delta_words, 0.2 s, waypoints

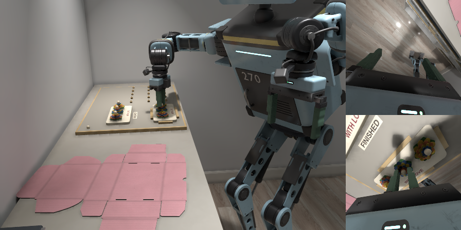R -63 423 1374, 1 100 0, 46 0 89, 22. L 274 277 698, 0 100 0, -55 0 83, 110. Base. Camera 491, -1 33 94, 100 2 0

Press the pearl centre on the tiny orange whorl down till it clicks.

R up 6 tipaway 0 open 5 B500500500
